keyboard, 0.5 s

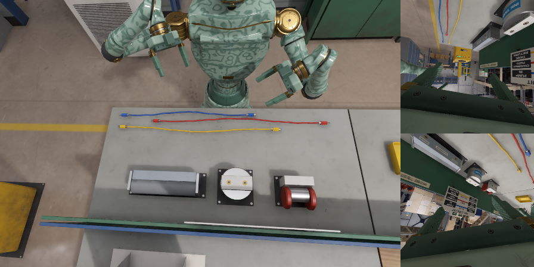R -151 667 535, 31 62 -72, 69 38 62, 110. L 179 728 459, -83 50 -23, 18 -15 -97, 110. Base. Camera 1104, -8 92 37, 100 8 0

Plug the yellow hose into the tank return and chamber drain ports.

R> a27 f41 s3 i5 q3 j6 x74 L> d2 f31 w1 i1 e1 l9 x74
